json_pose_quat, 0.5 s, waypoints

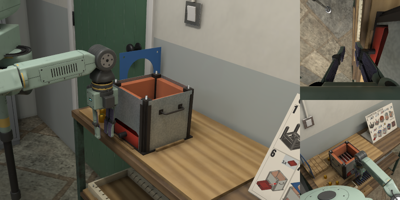R 560 -172 67, 0 0 -100, 80 60 1, 28. Base. Camera 691 -1162 600, 1 92 -39, 100 0 4
{"arm": {"position": [0.560, -0.172, 0.067], "rotation": [0.002, 0.448, 0.894, 0.002], "gripper": 0.028}, "base": [0.000, 0.000, 0.000]}

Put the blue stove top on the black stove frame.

{"arm": {"position": [0.528, -0.167, 0.133], "rotation": [-0.020, 0.544, 0.839, 0.010], "gripper": 0.056}}
